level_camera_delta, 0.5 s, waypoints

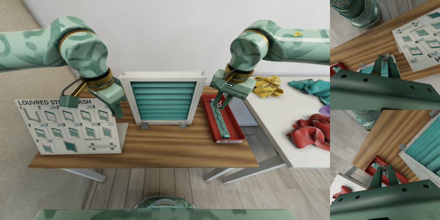R 208 308 286, 0 100 0, -80 0 61, 17. L -165 295 236, 0 100 1, -81 0 59, 17. Base. Head 0 50. Camera 1321, 0 77 64, 100 0 0

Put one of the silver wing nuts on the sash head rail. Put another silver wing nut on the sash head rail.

R454399560500503500483 L499417564499504500484 B500500500 E501500
